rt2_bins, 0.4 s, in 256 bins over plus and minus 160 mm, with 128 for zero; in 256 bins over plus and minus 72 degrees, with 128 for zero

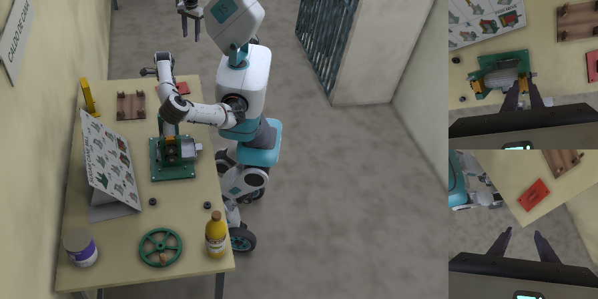R 360 -330 1085, 0 0 -100, 93 -36 0, 62. L 348 159 1024, 0 0 -100, 34 -94 0, 23. Base. Camera -110 1463 2251, 10 -67 -73, -98 -19 4

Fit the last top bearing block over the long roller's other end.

0 128 128 128 128 128 128 132 128 128 110 128 128 128 219 128 128 128
